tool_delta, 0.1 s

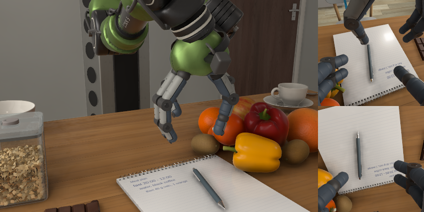R 55 182 507, -5 100 -2, -94 -5 -34, 69, tips 0 -43 145, 12 43 147, -12 42 146. L 73 173 587, 6 70 -72, -100 0 -9, 69, tips 0 44 145, 12 -43 147, -12 -43 146. Camera 303, 0 28 96, 100 1 0

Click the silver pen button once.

done
